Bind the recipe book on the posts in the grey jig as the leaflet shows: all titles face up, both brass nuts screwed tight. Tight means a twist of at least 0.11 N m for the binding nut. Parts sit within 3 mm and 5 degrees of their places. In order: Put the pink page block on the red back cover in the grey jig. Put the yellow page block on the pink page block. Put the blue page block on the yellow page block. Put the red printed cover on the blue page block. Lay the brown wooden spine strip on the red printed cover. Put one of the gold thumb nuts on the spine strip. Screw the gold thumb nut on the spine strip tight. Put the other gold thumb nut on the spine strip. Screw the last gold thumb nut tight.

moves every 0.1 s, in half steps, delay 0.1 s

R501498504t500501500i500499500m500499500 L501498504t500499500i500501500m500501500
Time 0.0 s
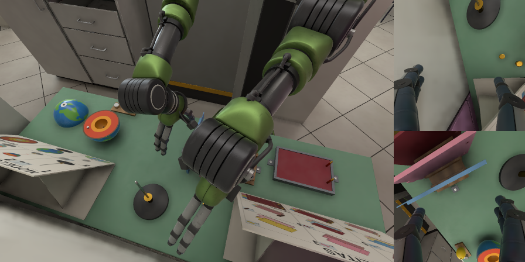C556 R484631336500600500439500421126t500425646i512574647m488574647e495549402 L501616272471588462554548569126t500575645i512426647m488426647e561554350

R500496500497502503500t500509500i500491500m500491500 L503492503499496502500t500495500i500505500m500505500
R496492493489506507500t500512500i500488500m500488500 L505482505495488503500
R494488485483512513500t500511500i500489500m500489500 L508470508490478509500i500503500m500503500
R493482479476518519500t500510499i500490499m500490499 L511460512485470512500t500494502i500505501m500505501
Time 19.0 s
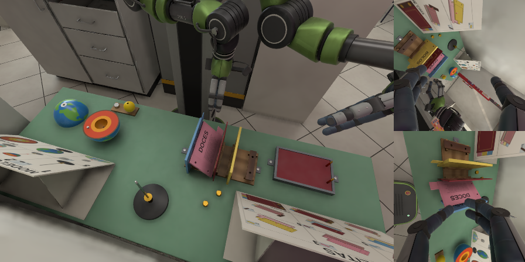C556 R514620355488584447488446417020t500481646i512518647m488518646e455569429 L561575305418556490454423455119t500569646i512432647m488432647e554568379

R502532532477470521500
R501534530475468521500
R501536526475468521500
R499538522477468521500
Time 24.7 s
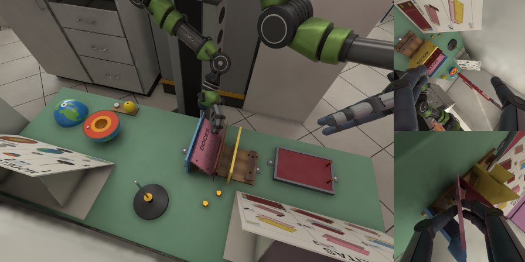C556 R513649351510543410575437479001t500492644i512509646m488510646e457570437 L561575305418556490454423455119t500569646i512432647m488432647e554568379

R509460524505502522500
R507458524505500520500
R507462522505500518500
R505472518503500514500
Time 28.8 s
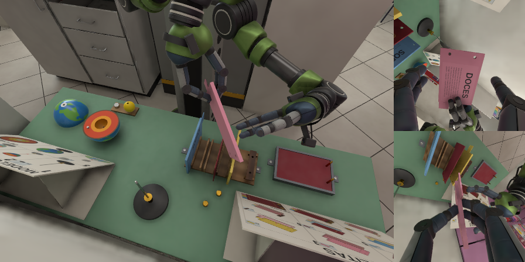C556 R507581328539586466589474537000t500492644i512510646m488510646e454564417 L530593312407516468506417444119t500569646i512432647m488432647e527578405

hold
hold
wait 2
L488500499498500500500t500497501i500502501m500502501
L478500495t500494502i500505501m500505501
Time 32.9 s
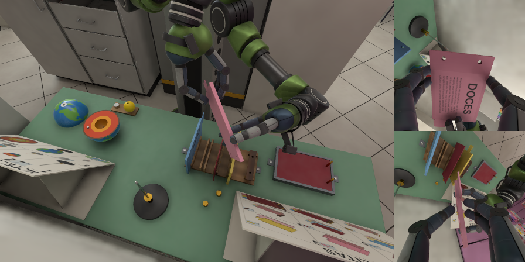C556 R507581328539586466589474537017t500483645i512517647m488517647e454564417 L519594308407516467504415447098t500558646i512443646m488443646e525578407

R498496504
R492482510t500499500
R485466517
R479454521
R475450523
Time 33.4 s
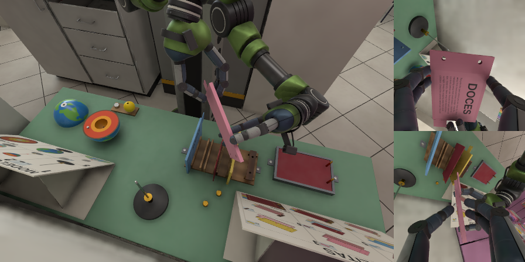C556 R507579329539586466589474537018t500482646i512517647m488517647e454564417 L519594308407516467504415447098t500558646i512443646m488443646e525578407

R467450526
R459450528 L502498504
R447450531 L514500505504498494500
R445454529t500501500i500499500 L528502507509496486500
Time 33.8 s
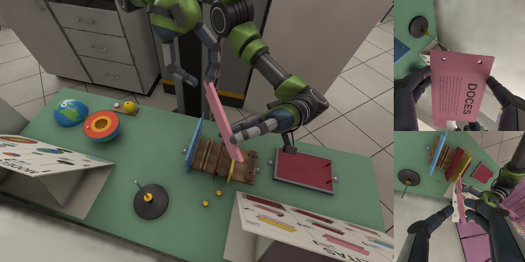C556 R501570333539586466589474537019t500481645i512517647m488517647e453565417 L519594308407516467504415447098t500558646i512443646m488443646e525578407

R467470516498506494500t500504499i500497499m500497499 L549506510515492475500
R496488498495512486500t500501500i500499500m500499500 L563508511519492469500
R521502481491518478500 L573510513520490465500
R535506470489524473500 L577510510520490465500
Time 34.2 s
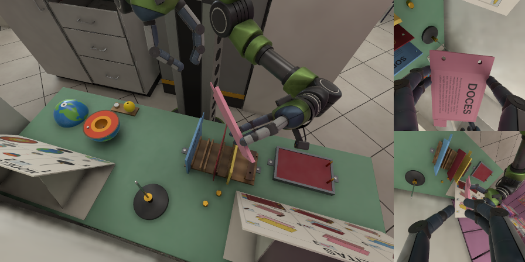C556 R495564335541584464589472535015t500483645i512516646m488516646e451566418 L526595309411530465496419441098t500558646i512443646m488443646e525578407

R540506466486528469500 L577510510522490465500
R540506466486530467500 L575510510522490465500
R537506468488530467500 L573512513522490463500
R535504472490530464500 L573514513522490463500
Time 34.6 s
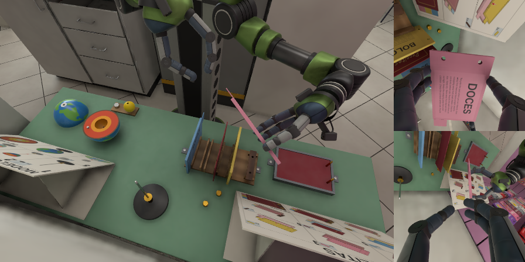C556 R502565329548573451588458523017t500482645i512516647m488517647e451566419 L540598311422552466484430430097t500558646i512443646m488443646e527578405

R531504474490530464500 L573518511522490463500
R531504474492528464500 L573524511522490463500
R529504475492528464500 L575534510520490463500
R527502477494530464500 L575542510520490463500
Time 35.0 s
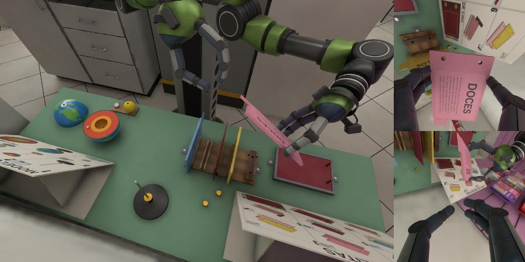C556 R508566323552559438580441510017t500482645i512516647m488517647e451567420 L553602312438572470475445420097t500558646i512443646m488443646e530578402

R523504479496530464500 L573554511522490465500
R519504479498530464500 L573562511522490465500
R517506481498530464500 L573574511522490463500
R515506481500530464500 L573584511522490463500
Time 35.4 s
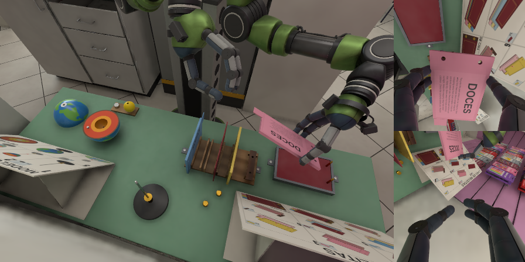C556 R513566318551546427566425498017t500482645i512516647m488517647e451567421 L567612314457587477470462412097t500558646i512443646m488443646e533577400

R513508483500530464500 L572590509522490463500
R513510483502530464500 L570590509520490463500
R511512485502530466500 L566584509520490465500
R509512488504530466500 L561576509518492467500
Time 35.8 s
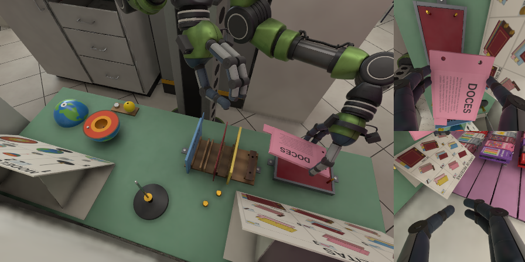C556 R515568314545536418546412487017t500482645i512516647m488517647e451567421 L581628315478597488469482407097t500558646i512443646m488443646e536577397

R508514490504530466500 L550564508515494473500
R506516490506530466500 L540552506511494477500
R504518492506530466500 L528536505507496484500
R504520492508530466500 L518522503506496490500
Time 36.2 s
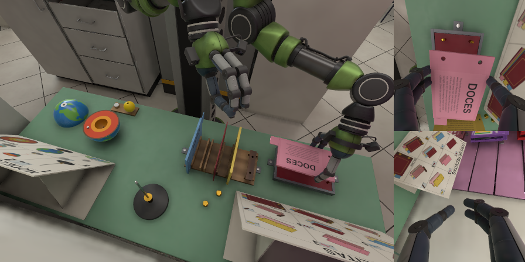C556 R517571311536530412524405478017t500482645i512516647m488517647e452567421 L591641316495600498471496404097t500558646i512443646m488443646e538576395

R502522494508530466500
R502524496510530467500 L502502504
R502526498510530467500 L500498504500500498500
R502526498510530467500
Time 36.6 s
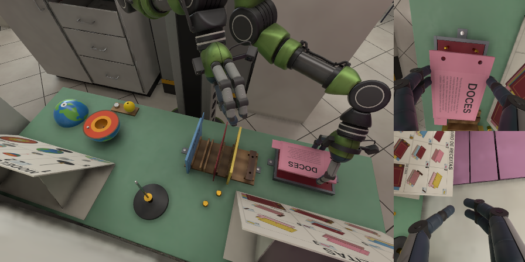C556 R517575309525529407499405470017t500482645i512516647m488517647e452567421 L594644317500600500473500404097t500558646i512443646m488443646e538576394

R500530500512530467500
R500530502514530467500
R500532504514530467500
R502534504515530469500
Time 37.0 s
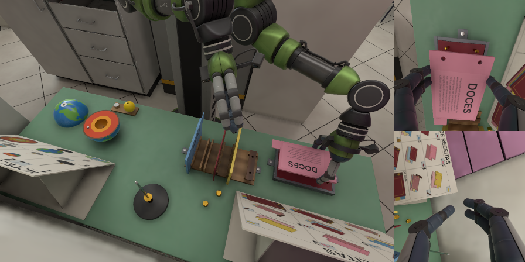C556 R517580308513532406474410466017t500482645i512516647m488517647e453566421 L594644317500600500473500404097t500558646i512443646m488443646e538576394

R502536506517530469500
R502536508517530469500
R502536510517530469500
R503538512517530471500
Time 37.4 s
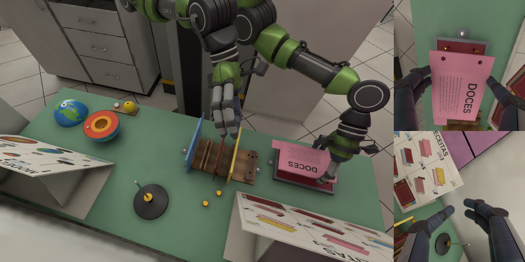C556 R518587308502540408451420465017t500482645i512516647m488517647e454565420 L594644317500600500473500404097t500558646i512443646m488443646e538576394

R503538512519530471500
R505540514519530471500
R505542516521530471500
R507542518521530471500
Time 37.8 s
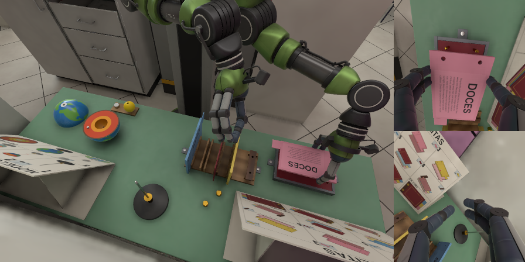C556 R518594310493550414431435468017t500482645i512516647m488517647e455565419 L594644317500600500473500404097t500558646i512443646m488443646e538576394

R507542520521530473500
R509540520521530473500
R511540521521530473500
R513540523523530473500
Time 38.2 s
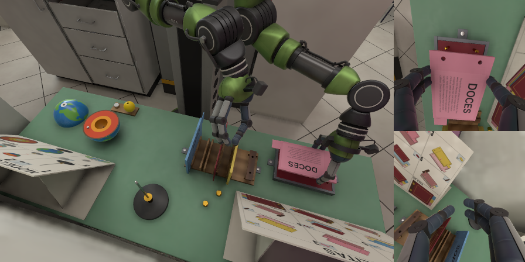C556 R520602313487562423416452475017t500482645i512516647m488517647e457564418 L594644317500600500473500404097t500558646i512443646m488443646e538576394

R513540525523530475500
R513540527523532475500
R515540527523532475500
R517538529525530475500
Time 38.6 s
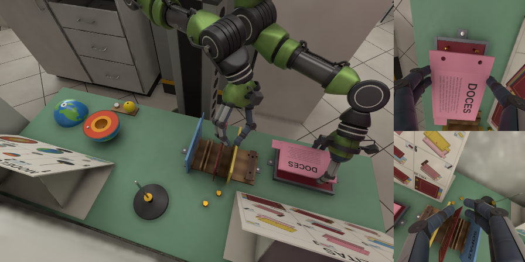C556 R522610317484575435406469486017t500482645i512516647m488517647e458563417 L594644317500600500473500404097t500558646i512443646m488443646e538576394

R519538529525530475500
R520536531525530477500
R520536531525532477500
R522534531525530477500
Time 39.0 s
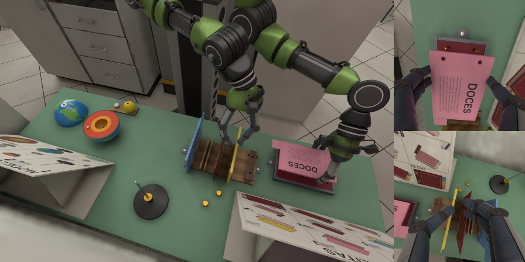C556 R526618322485586450401484502017t500482645i512516647m488517647e460561416 L594644317500600500473500404097t500558646i512443646m488443646e538576394

R521530529525528479500
R519526527523526481500
R517520525519522485500
R513516521513518487500
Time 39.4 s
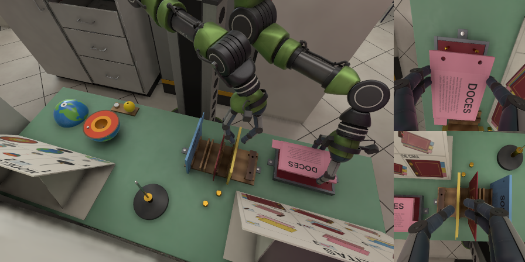C556 R529623327489593465401494516017t500482645i512516647m488517647e462559414 L594644317500600500473500404097t500558646i512443646m488443646e538576394

R509510516510512492500
R505506512508508494500
R502502506
hold
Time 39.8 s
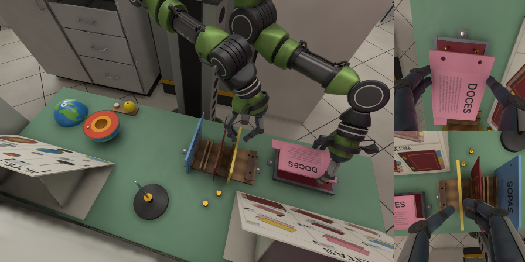C556 R532626330493596475404500526017t500482645i512516647m488517647e462559414 L594644317500600500473500404097t500558646i512443646m488443646e538576394

hold
hold
hold
R498510504 L512500499500500504500
R496522504500502500500 L524504497500498506500
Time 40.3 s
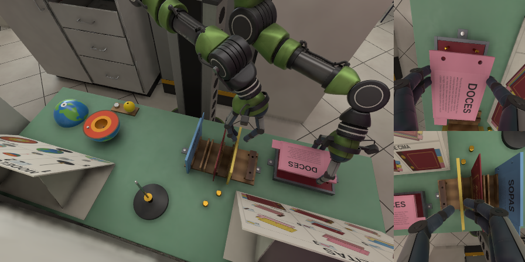C556 R532627330493597476404500527017t500482645i512516647m488517647e463558413 L594644317500600500473500404097t500558646i512443646m488443646e538576394

R494538504 L530506495
R494546504 L526506497500498504500
R494540504 L516504497500498504500
R496526504t500504500i500496500m500496500 L508504500
